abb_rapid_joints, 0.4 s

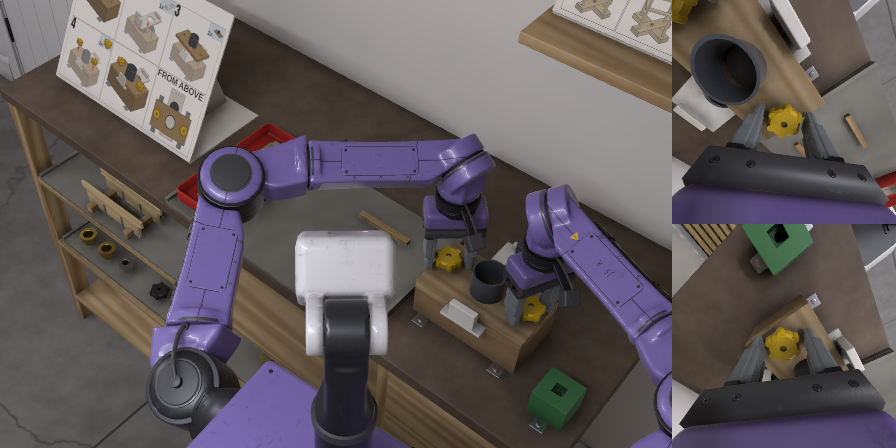R joints 113 14 75 77 81 104 146, 533 -15 99, 0 0 -100, -87 50 0, 54. L joints 116 32 70 86 79 105 -127, 547 139 99, 0 0 -100, -60 80 0, 54. Torso joints 598. Base. Camera -338 -262 1199, 56 39 -73, 58 -81 1
T_ROB_R: MoveAbsJ [112.7,14.3,74.8,77.4,80.8,104.1,146.4], vmax, fine, tool0;
T_ROB_R: g_MoveTo 53.8;
T_ROB_L: MoveAbsJ [115.6,31.9,70.4,85.6,79.2,104.9,-126.9], vmax, fine, tool0;
T_ROB_L: g_MoveTo 53.8;
Set_torso [597.6];
Set_base [0.0,0.0,0.0];

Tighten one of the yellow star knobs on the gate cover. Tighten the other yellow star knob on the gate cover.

T_ROB_R: MoveAbsJ [113.7,13.9,73.4,77.1,82.7,103.2,96.1], vmax, fine, tool0;
T_ROB_L: MoveAbsJ [114.3,32.3,72.3,85.7,77.1,106.3,-76.9], vmax, fine, tool0;
